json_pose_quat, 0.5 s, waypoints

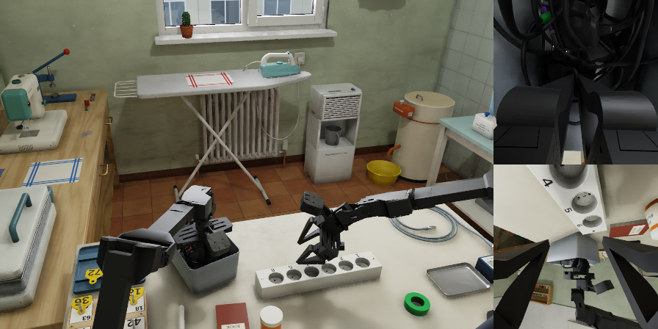R 396 -34 116, 35 58 -74, -89 46 -7, 66. L 500 187 56, 0 0 -100, 19 -98 0, 1. Camera -299 346 789, 83 -28 -48, -32 -95 1
{"right": {"position": [0.396, -0.034, 0.116], "rotation": [0.325, -0.495, 0.790, 0.161], "gripper": 0.066}, "left": {"position": [0.500, 0.187, 0.056], "rotation": [0.002, -0.996, -0.094, -0.001], "gripper": 0.001}}

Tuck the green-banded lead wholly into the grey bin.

{"right": {"position": [0.396, -0.034, 0.115], "rotation": [0.325, -0.495, 0.790, 0.160]}, "left": {"position": [0.499, 0.186, 0.047], "rotation": [0.002, -0.992, 0.126, -0.001], "gripper": 0.016}}
